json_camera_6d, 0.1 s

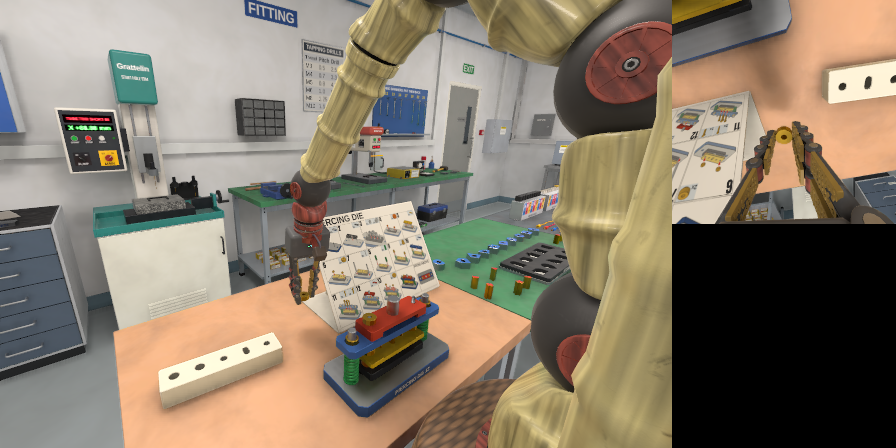R -79 167 751, -10 87 47, -90 12 -41, 26. Base. Camera 496, 1 -96 -29
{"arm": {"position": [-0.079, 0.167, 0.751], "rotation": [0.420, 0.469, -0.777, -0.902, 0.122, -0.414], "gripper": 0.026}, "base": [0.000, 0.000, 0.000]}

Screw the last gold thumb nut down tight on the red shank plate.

{"arm": {"position": [-0.056, 0.160, 0.739], "rotation": [0.680, 0.412, -0.607, -0.719, 0.208, -0.664], "gripper": 0.000}, "base": [0.000, 0.000, 0.000]}
